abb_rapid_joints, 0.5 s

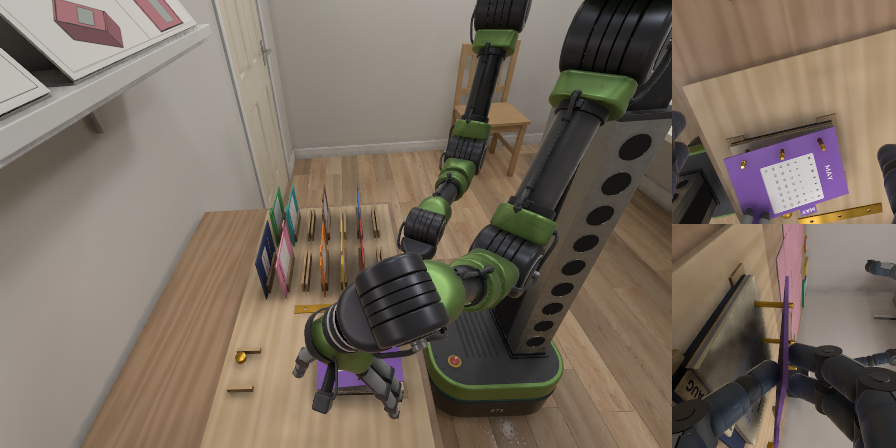R joints -60 21 74 -2 -55 -5, 445 405 869, 45 87 -19, 0 21 98, 3, tips 0 -11 145, 12 11 147, -12 9 146. L joints 44 31 95 37 -103 132, 526 558 963, 0 -2 -100, 94 -35 0, 126, tips 0 75 145, 12 -74 147, -12 -74 147. Torso joints 583. Base. Camera 505 800 1452, 4 -79 -62, -100 0 -7
T_ROB_R: MoveAbsJ [-59.5,21.2,73.8,-2.2,-55.3,-5.3], vmax, fine, tool0;
T_ROB_R: g_MoveTo 3.5;
T_ROB_R: Set_thumb [0.0,-10.5,145.3];
T_ROB_R: Set_index [11.5,10.6,146.8];
T_ROB_R: Set_middle [-11.5,9.4,145.8];
T_ROB_L: MoveAbsJ [43.9,30.6,94.7,37.1,-102.7,131.9], vmax, fine, tool0;
T_ROB_L: g_MoveTo 126.1;
T_ROB_L: Set_thumb [0.0,75.2,145.4];
T_ROB_L: Set_index [11.5,-74.1,146.5];
T_ROB_L: Set_middle [-11.5,-74.1,146.5];
Set_torso [582.8];
Set_base [0.0,0.0,0.0];

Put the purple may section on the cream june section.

T_ROB_R: MoveAbsJ [-59.1,23.3,75.7,-0.9,-72.4,-6.6], vmax, fine, tool0;
T_ROB_R: g_MoveTo 8.7;
T_ROB_R: Set_thumb [0.0,-13.5,144.3];
T_ROB_R: Set_index [11.5,12.8,146.1];
T_ROB_R: Set_middle [-11.5,12.1,145.3];
T_ROB_L: MoveAbsJ [43.9,30.6,94.8,37.1,-102.8,132.0], vmax, fine, tool0;
Set_base [0.0,-0.1,0.0];
